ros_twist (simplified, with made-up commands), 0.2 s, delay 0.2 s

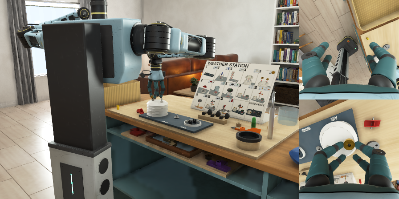R 432 -46 982, 0 0 -100, 58 81 0, 23, tips 19 -19 131, 19 20 131, -19 17 131, -19 -17 131. L 369 356 1187, 0 0 -100, 73 -68 0, 94, tips 19 55 131, 19 -55 131, -19 -55 131, -19 55 131. Base. Camera -804 -669 1292, 86 46 -23, 47 -88 -2

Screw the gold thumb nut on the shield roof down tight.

right_twist: {linear: {x: -0.017, y: -0.012, z: 0.002}, angular: {x: 0.00, y: -0.02, z: -1.18}}
right_gripper: {position: 0.004}
right_thumb: {thumb_x: 0.000, thumb_y: 0.014, thumb_z: -0.006}
right_index: {index_x: 0.000, index_y: -0.020, index_z: -0.010}
right_middle: {middle_x: 0.000, middle_y: -0.016, middle_z: -0.002}
right_ring: {ring_x: 0.000, ring_y: 0.014, ring_z: -0.005}
left_twist: {linear: {x: 0.000, y: 0.000, z: 0.000}, angular: {x: 0.00, y: 0.00, z: 0.00}}
left_gripper: {position: 0.095}
left_thumb: {thumb_x: 0.000, thumb_y: 0.000, thumb_z: 0.000}
left_index: {index_x: 0.000, index_y: 0.000, index_z: 0.000}
left_middle: {middle_x: 0.000, middle_y: 0.000, middle_z: 0.000}
left_ring: {ring_x: 0.000, ring_y: 0.000, ring_z: 0.000}
cmd_vel: {linear: {x: 0.000, y: 0.000}, angular: {z: 0.00}}
